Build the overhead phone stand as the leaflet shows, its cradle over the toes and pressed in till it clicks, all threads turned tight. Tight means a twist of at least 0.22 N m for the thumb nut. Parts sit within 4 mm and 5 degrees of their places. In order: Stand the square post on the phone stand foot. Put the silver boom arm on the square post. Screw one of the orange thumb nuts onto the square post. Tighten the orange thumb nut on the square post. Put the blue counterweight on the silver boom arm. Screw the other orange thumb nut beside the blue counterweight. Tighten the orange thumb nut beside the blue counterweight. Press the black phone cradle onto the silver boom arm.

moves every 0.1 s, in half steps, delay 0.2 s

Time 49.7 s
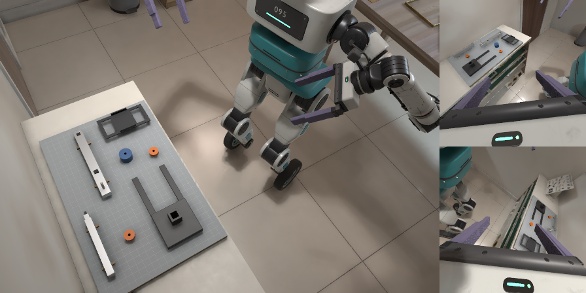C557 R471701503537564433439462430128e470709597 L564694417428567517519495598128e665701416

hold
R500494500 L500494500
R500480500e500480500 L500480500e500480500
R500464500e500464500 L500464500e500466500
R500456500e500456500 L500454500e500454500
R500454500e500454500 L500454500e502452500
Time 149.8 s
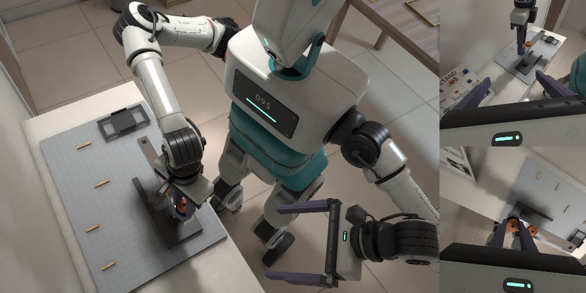C557 R489703338499600500448499585032e463626408 L537681311429567520523495597128e638688305

R500502498498608498500
R500502498498608498500
R500502498498608498500
R500500500498610500500
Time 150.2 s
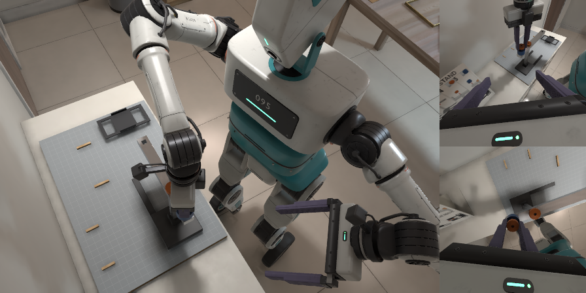C557 R489703338499600501517499599032e468621408 L537681311429567520523495597128e639688305

R500500500498602500513
R500500500498562500500
R500500500498522500500
hold
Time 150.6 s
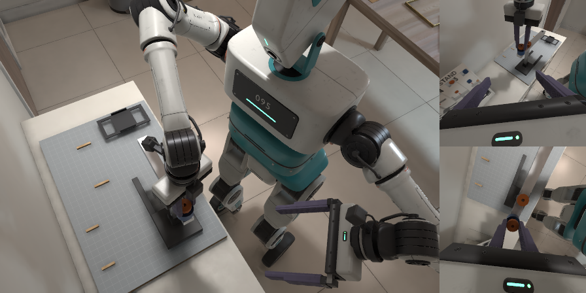C557 R489703338500600500575500566042e473616409 L537681311429567520523495597128e639688305

R500500500
hold
hold
R500500500502456500500
R500500500502410500500e478518498
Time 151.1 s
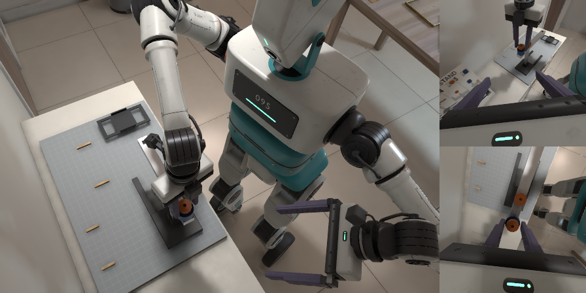C557 R489703338500600499576501565045e473616409 L537681311429567520523495597128e639688305

R498500500500394500500
R500500500500394500500
R500500500500394500500
R500500500500394500500
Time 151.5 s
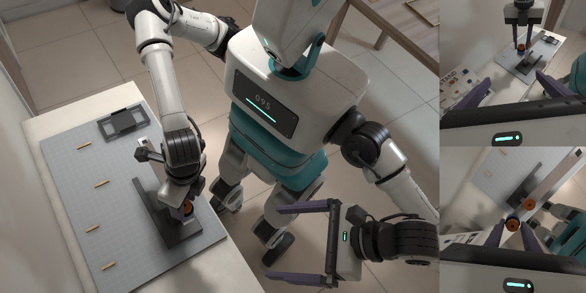C557 R489703338500600500513500599045e468621409 L537681311429567520523495597128e639688305

R500500500500396500500
R500502500500396500500
R500502500500394500500
R500500500500394500500e486520497
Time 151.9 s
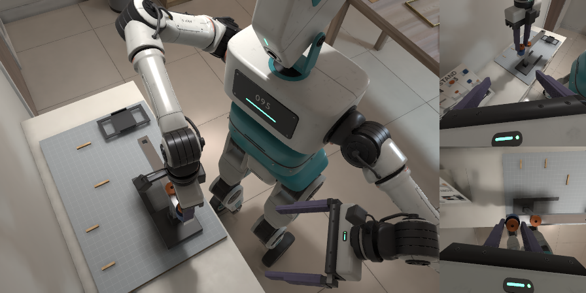C557 R489703338500600500447500585045e462627408 L537681311429567520523495597128e639688305

R500500500500394500500
R500500500500394500500
R500500500500394500500
R500500500500394500500
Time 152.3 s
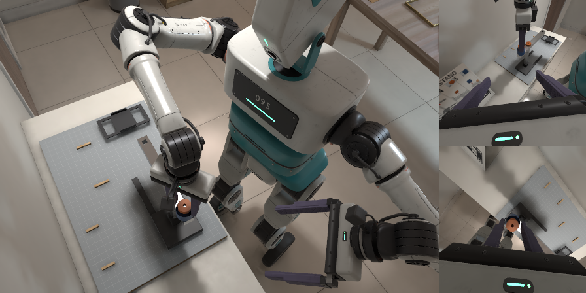C557 R489703338500600500402500520045e459632407 L537681311429567520523495597128e639688305

R500500500500394500500
R500500500500394500500e493516495
R500500500500394500500
R500502500500394500500
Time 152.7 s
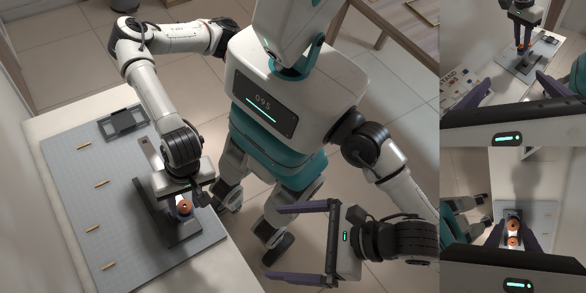C557 R489703338500600500417500444045e457637406 L537681311429567520523495597128e639688305

R500502500500394500500
R500500500502394500500
R500500500502394500500
R500500500500394500500
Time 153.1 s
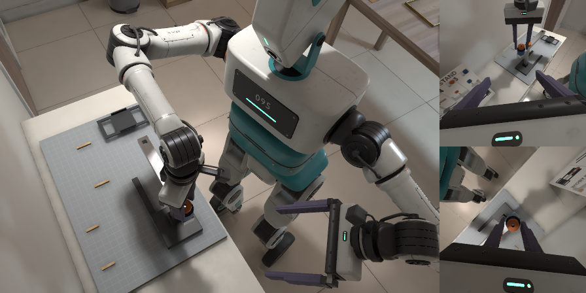C557 R489703338500600500483500401045e455642405 L537681311429567520523495597128e638688305

R500500500500396500500e498510498
R500500500500396500500
R502500500500394500500
R500500500500400500476
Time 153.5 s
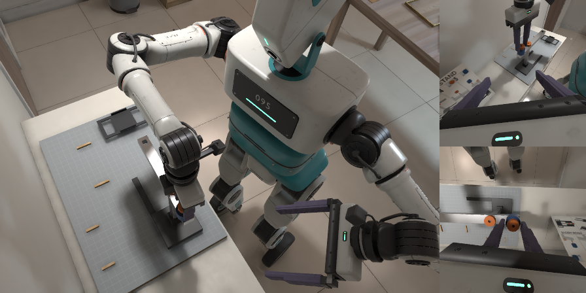C557 R489703338500600500558500419045e454645404 L537681311429567520523495597128e639688305

R498500500500436502500
R500500500500474500500
R502500500500492500500
R500500500
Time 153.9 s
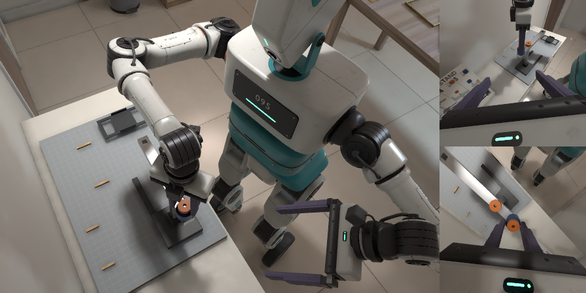C557 R489703338500600500594500465033e454647404 L537681311429567520523495597128e639688305

hold
hold
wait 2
R500500500500546500500
R500500500500590500500
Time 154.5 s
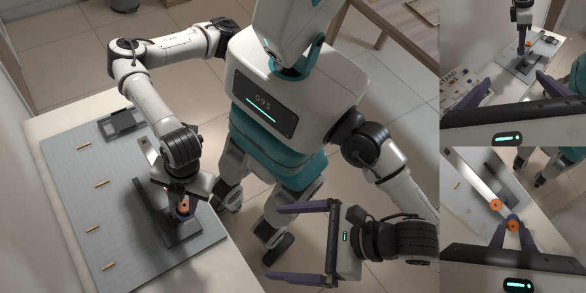C557 R489703338500600500594500467032e454647404 L537681311429567520523495597128e639688305

R500500500500606500500e503480505
R500500500500606500500
R502500500500606498500
R502500500500606498500
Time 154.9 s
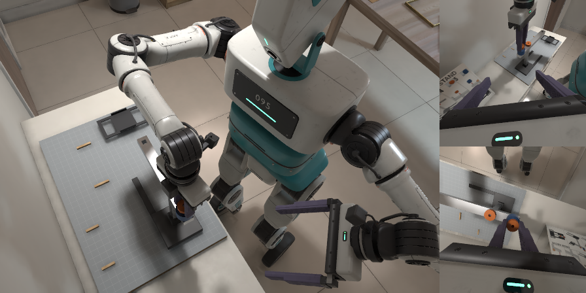C557 R489703338499600500548500412032e455644404 L537681311429567520523495597128e638688305

R500500500498606500500
R500500500498608500500e505480507
R500500500500608498500
R500502500500606498500
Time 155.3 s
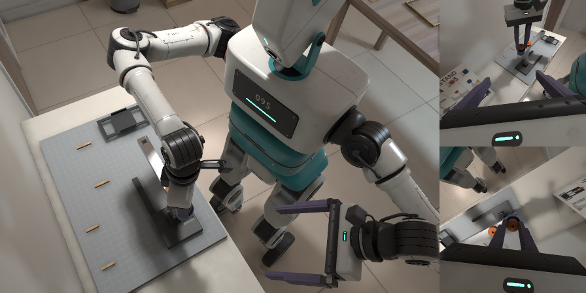C557 R489703338499600500470500405032e456640405 L537681311429567520523495597128e638688305

R500500500500606498500
R502500502498606498500e509474508
R502500502498606498500
R502502500500608498500
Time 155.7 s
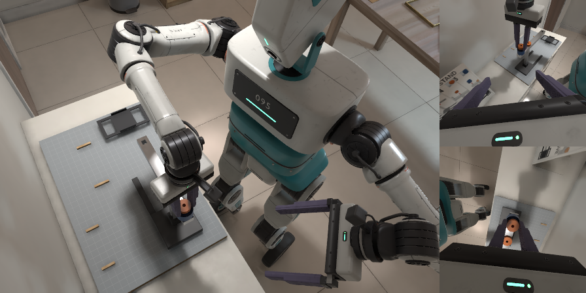C557 R489703338499600500410499455032e458635406 L537681311429567520523495597128e639688305

R502502498500608498500
R502502500498606498500
R502502500498606498500
R502502500498606498500
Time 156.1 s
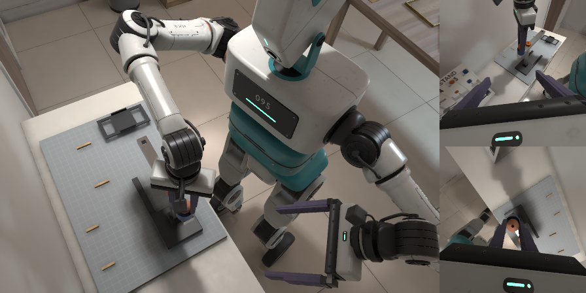C557 R489703338499600500406499534032e460631407 L537681311429567520523495597128e639688305

R502502498498606498500e515474507
R500502498498606498500
R500502498498608498500
R500502500496608497500
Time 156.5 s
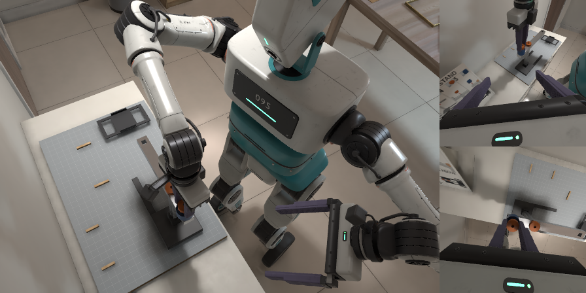C557 R489703338499600501459499591032e464625408 L537681311429567520523495597128e638688305

R500500500498606500500
R500500500498606500500e529472505
R500502498498606500500
R500500500500598500513
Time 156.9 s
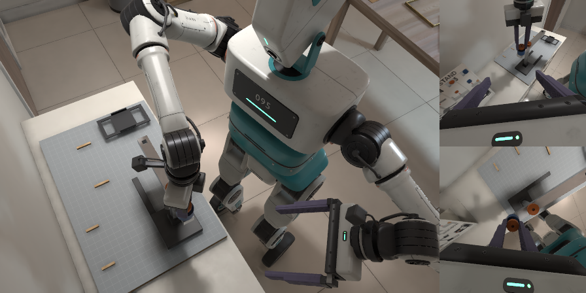C557 R489703338500600500538500593032e469620409 L537681311429567520523495597128e639688305

R500500500500562500500
hold
hold
R500500500500500500500
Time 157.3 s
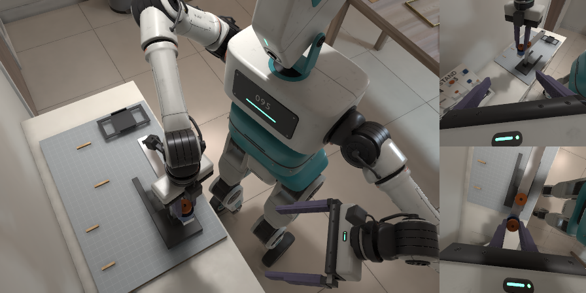C557 R489703338499600500576500565036e473617409 L537681311429567520523495597128e639688305

hold
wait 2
R500500500500456498500
R500500500500410498500
R498500500500394500500
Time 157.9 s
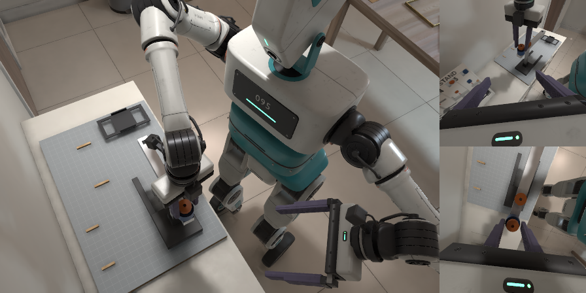C557 R489703338500600500573500568045e472618409 L537681311429567520523495597128e639688305

R500500500500394502500
R500500500500394500500
R500502500500394500500
R498502500500396500500
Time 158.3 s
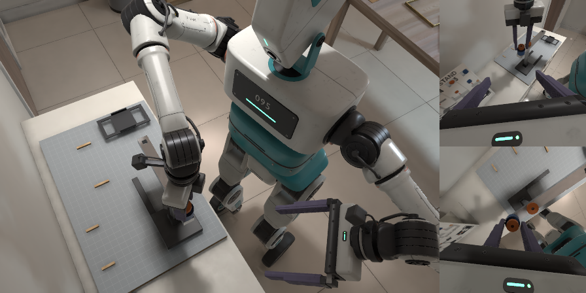C557 R489703338500600500503500600045e466624408 L537681311429567520523495597128e639688305

R500500500500396500500e484520497
R500500500500394500500
R502500500500394500500
R500500500500394500500
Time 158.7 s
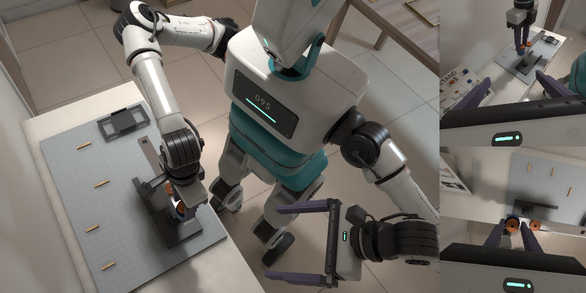C557 R489703338500600500431500572045e461629408 L537681311429567520523495597128e639688305

R500500500500394500500
R500500500500394500500
R500500500500394500500e491518496
R500500500500394500500
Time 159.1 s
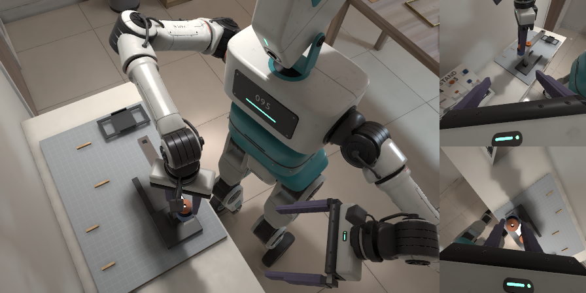C557 R489703338500600500400500490045e458634407 L537681311429567520523495597128e639688305

R500500500500394500500
R500500500500394500500
R500502500500394500500
R500502500500394500500
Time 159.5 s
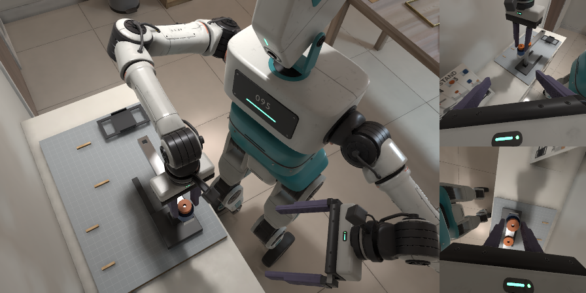C557 R489703338500600500430500428045e456639406 L537681311429567520523495597128e639688305

R500500500502396500500e497514495
R500500500502396500500
R500500500500394500500
R502500500500394500500
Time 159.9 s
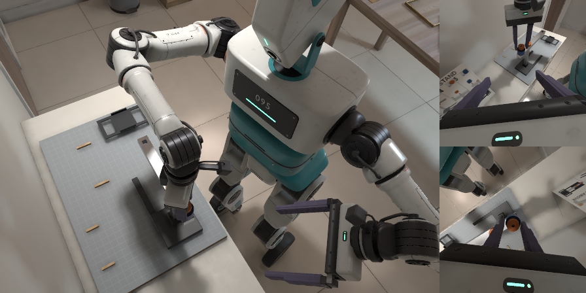C557 R489703338500600500502500400045e455643405 L537681311429567520523495597128e638688305

R500500500500394500500
R500500500500394500500
R500500500500400500475e498508498
R500502500500436502500
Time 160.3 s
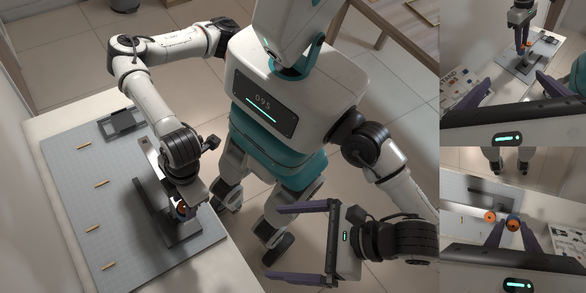C557 R489703338500600500574500432045e454647404 L537681311429567520523495597128e639688305

R500500500500474502500
R500500500500492500500
hold
hold
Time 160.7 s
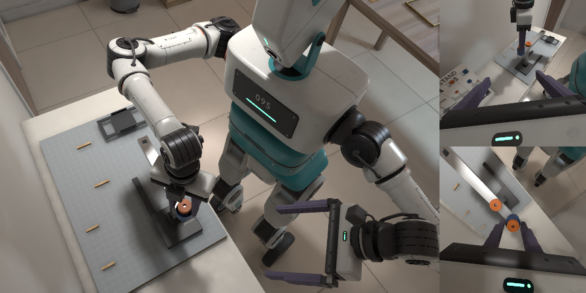C557 R489703338500600500594500467045e454647404 L537681311429567520523495597128e638688305

hold
hold
R500500500
hold
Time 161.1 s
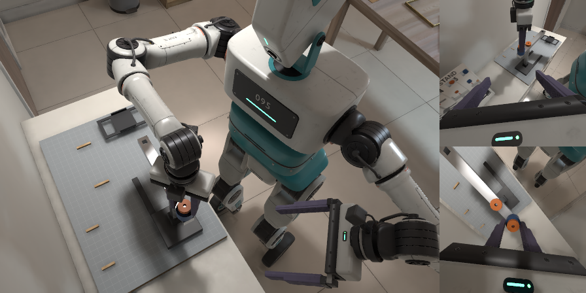C557 R489704338500600500594500467032e454647404 L537681311429567520523495597128e638688305

hold
R500500500500546500500
R500500500500590500500
R500500500500606500500
R502500500500606500500
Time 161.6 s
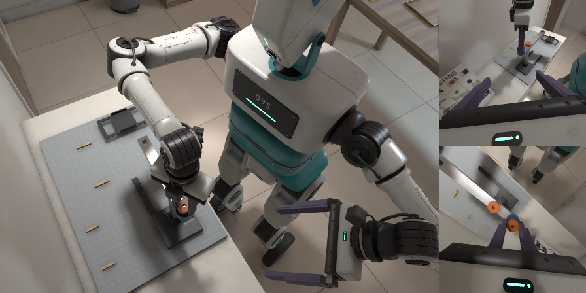C557 R489704338499600500572500430032e454646404 L537681311429567520523495597128e638688305

R502500500500606498500e505480505
R500500500500606498500
R500500502500606498500
R502500502498608498500
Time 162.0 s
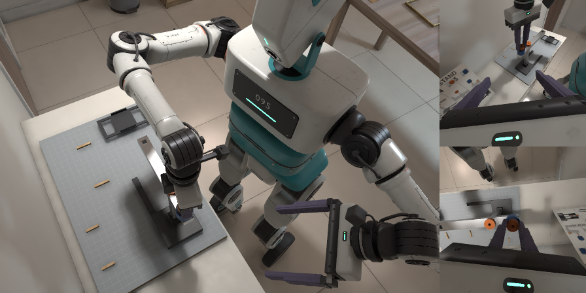C557 R489704338499600500500500400032e455642405 L537681311429567520523495597128e638688305

R500500502498608498500
R500500500500606498500
R502500500500606498500e509478504
R502502500500606498500
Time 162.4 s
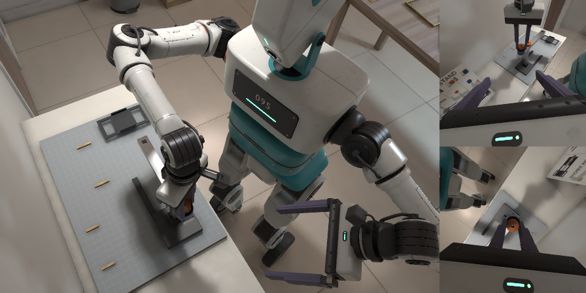C557 R489704338499600500435499424032e456639406 L537681311429567520523495597128e639688305

R502500500500606498500
R502500500500608498500
R502500500498608498500
R502500500498606498500e511476506
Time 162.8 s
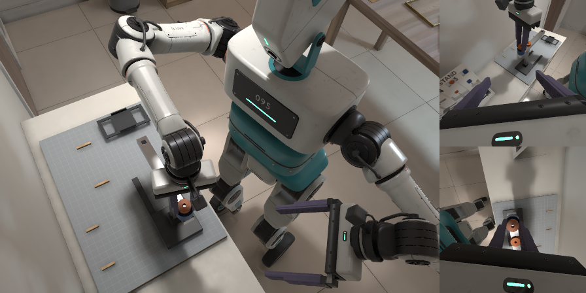C557 R489704338499600500400499495032e459634406 L537681311429567520523495597128e639688305

R502502500498606498500
R502502498498606498500
R500502498498606498500
R500500498496606497500
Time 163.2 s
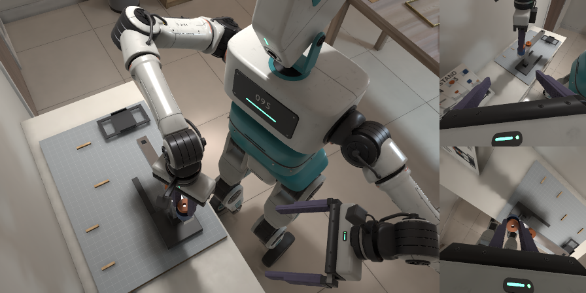C557 R489704338498600501427498568032e462629407 L537681311429567520523495597128e639688305

R500500498496608497500e519472510
R500500498496608497500
R500500498498606500500
R500500498498606500500
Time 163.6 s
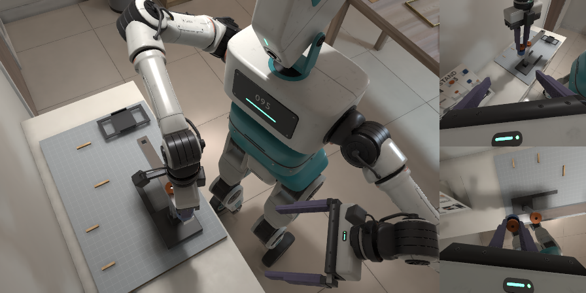C557 R489704338500600501499499600032e466623408 L537681311429567520523495597128e639688305

R500500500498606500500
R500500500498600500513
R500500500498562500500
hold
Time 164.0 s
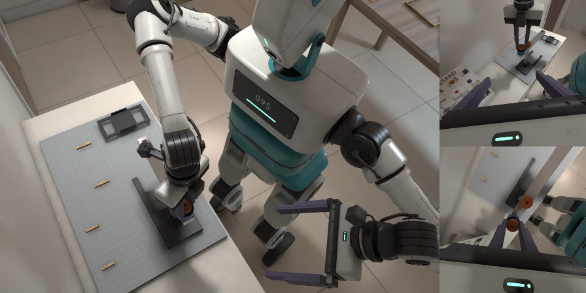C557 R489704338500600500570500572032e472618409 L537681311429567520523495597128e639688305

R500500500500502500500
R500500500500500500500
hold
hold
hold
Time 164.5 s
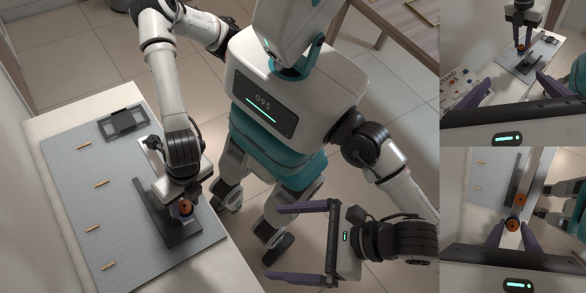C557 R489704338500600500576500565045e472617409 L537681311429567520523495597128e639688305

R500500500500456500500
R500500500500410500500
R500502500500394500500
R500500500500394500500
R500500500500394500500
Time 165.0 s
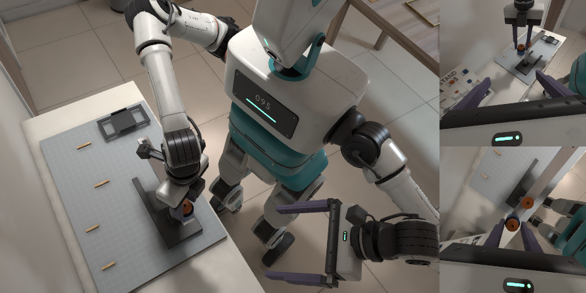C557 R489704338500600500533500594045e468621409 L537681311429567520523495597128e639688305

R498500500500396500500e480520496
R498500500500396500500
R500500500500394500500
R500500500500394500500
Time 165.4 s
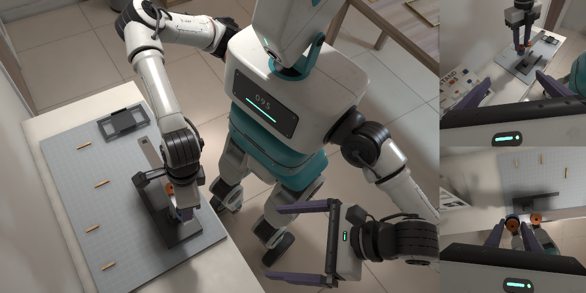C557 R489704338500600500456500590045e463626408 L537681311429567520523495597128e638688305

R500500500500394500500
R500502500500394500500
R500502500500394500500
R500500500500394500500
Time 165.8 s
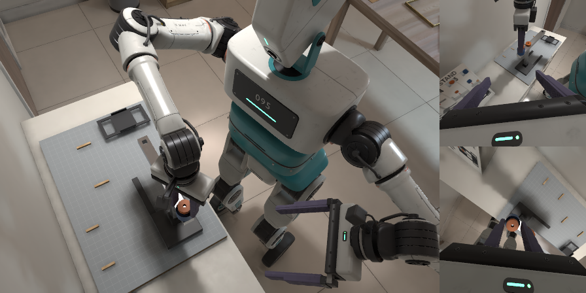C557 R489704338500600500405500530045e459632407 L537681311429567520523495597128e638688305

R500500500500394500500e493516497
R500500500500394500500
R500500500500394500500
R500500500500394500500
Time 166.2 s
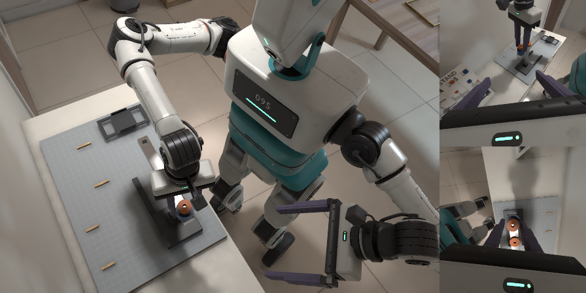C557 R489704338500600500412500452045e457637406 L537681311429567520523495597128e638688305

R500500500500394500500
R502500500500394500500
R500500500500396500500
R500500500500396500500e496514497
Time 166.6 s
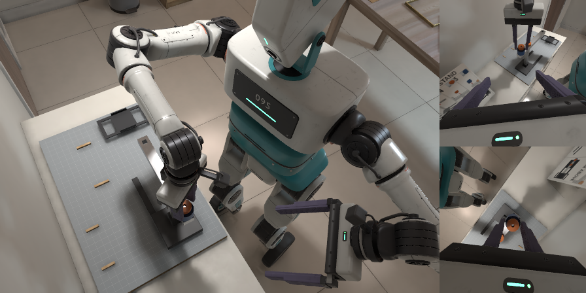C557 R489704338500600500473500404045e455642405 L537681311429567520523495597128e638688305

R500502500500394500500
R500500500500394500500
R500500500500394500500
R500500500500394502500
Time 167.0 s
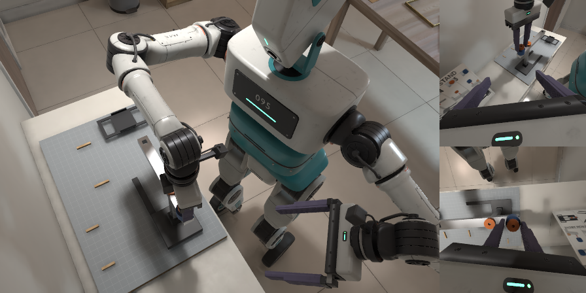C557 R489704338500600500550499413045e454645404 L537681311429567520523495597128e639688305

R502500500500400502476
R500500500502436500500
R500500500502474500500
R500500500500492500500
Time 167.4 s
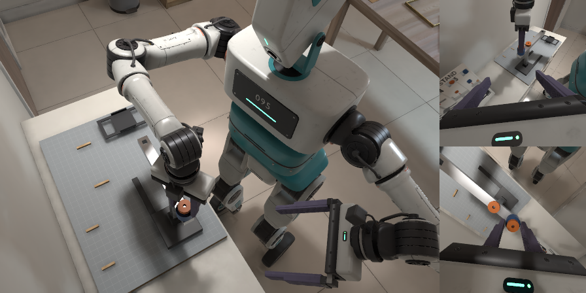C557 R489704338500600500593500463045e454648403 L537681311429567520523495597128e639688305

hold
hold
hold
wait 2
R500500500500546500500e501486504
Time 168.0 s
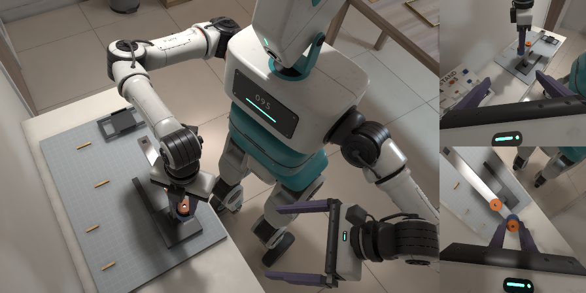C557 R489704338500600500594500467032e454649403 L537681311429567520523495597128e639688305

R500500500500590500500
R500500500500606500500
R500500500500606500500
R502502500500606500500
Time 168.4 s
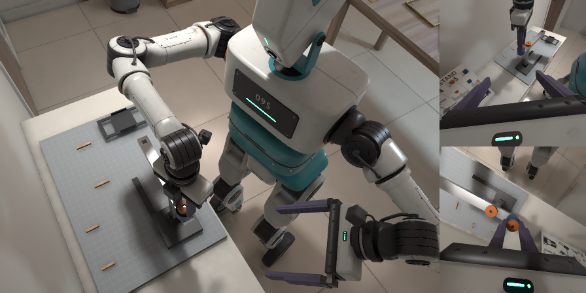C557 R489704338500600500564500423032e454646404 L537681311429567520523495597128e638688305

R502502500500606498500
R500502500498606498500e503482507
R500500502498606498500
R500502502500606498500
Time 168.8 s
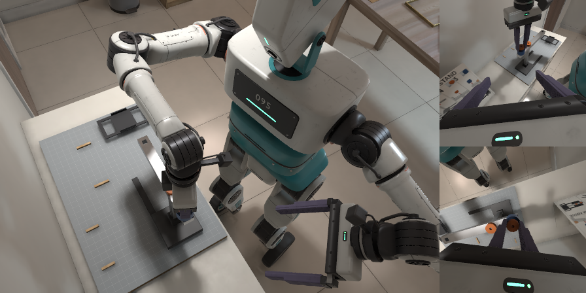C557 R489704338499600500490500401032e455642405 L537681311429567520523495597128e638688305

R500502500500606498500
R502502500500608498500
R502502500500608498500e509476506
R502502500500606498500
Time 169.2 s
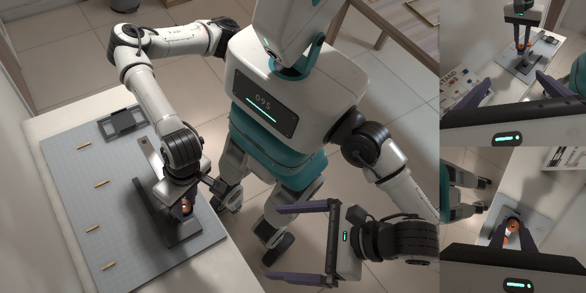C557 R489704338499600500421499439032e456638406 L537681311429567520523495597128e638688305

R502502500500606498500
R502502500498606498500
R502502500498606498500
R502502500498606498500
